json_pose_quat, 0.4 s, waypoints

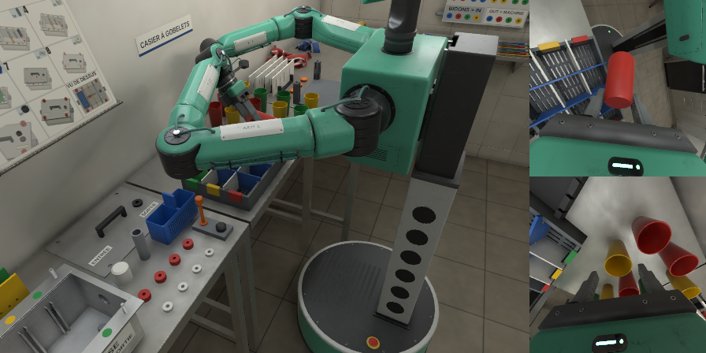R 651 -68 986, -11 -18 -98, 85 -53 0, 74. L 425 137 1064, -56 -10 -83, -77 44 46, 48. Base. Camera -105 993 1618, 40 -68 -61, -88 -48 -4
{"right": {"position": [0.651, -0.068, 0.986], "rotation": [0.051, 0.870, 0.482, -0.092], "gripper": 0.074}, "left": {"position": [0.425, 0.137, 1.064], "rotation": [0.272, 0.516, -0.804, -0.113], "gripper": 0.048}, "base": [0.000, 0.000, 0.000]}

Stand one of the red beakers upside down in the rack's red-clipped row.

{"right": {"position": [0.650, -0.067, 0.986]}, "left": {"position": [0.430, 0.164, 1.057], "rotation": [0.129, 0.572, -0.798, -0.138], "gripper": 0.039}}
